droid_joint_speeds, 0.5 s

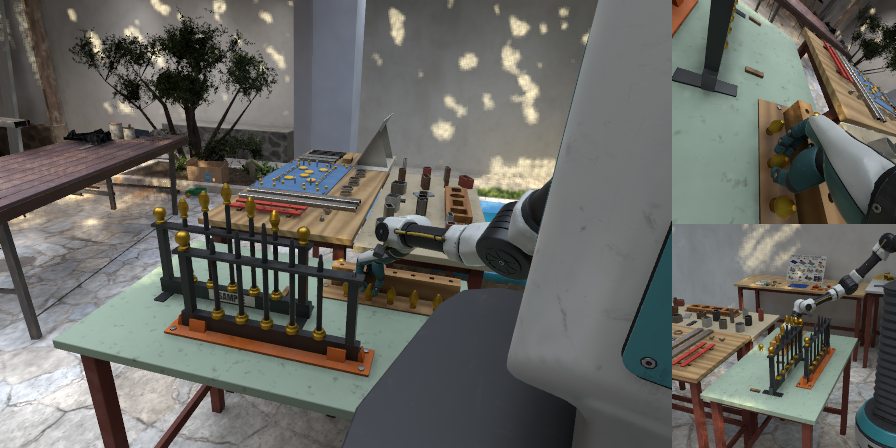R joints 19 34 51 43 -40 -17, 473 -548 42, 0 0 -100, 99 -17 0, 20, tips 15 26 125, 24 61 126, 6 62 126, -10 40 66, -22 39 60. Torso joints 444. Base. Camera 57 250 585, 51 -77 -38, -82 -57 4

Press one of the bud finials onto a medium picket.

[-0.06, 0.03, 0.12, -0.02, -0.05, 0.09, 0.98, 0.004, 0.043, -0.013, -0.003, -0.021, -0.008, 0.000, -0.017, -0.010, 0.000, 0.000, -0.004, 0.001, 0.000, -0.006, 0.000, 0.000, 0.000, 0.000]
